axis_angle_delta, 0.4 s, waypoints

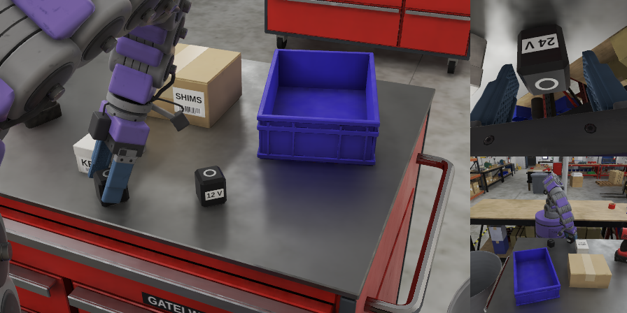R 490 14 37, -24 33 -91, -84 -55 2, 69. Camera -268 -290 578, 84 10 -53, 10 -99 -2

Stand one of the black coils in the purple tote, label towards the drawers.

position: 0.0 0.0 0.1; gripper: 2.8
